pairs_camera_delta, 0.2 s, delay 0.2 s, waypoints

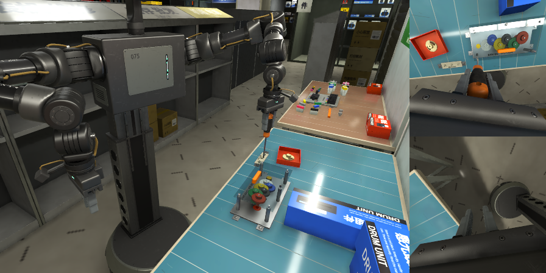R -313 189 680, -1 89 45, -70 -33 63, 24. L 255 -43 995, -1 90 44, -77 28 -58, 33. Base. Camera 661, 2 -89 -45

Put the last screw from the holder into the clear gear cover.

L: position x=+0 y=+2 z=+1 rotation rx=-0.2 ry=+11.6 rz=+5.8 grip=-31
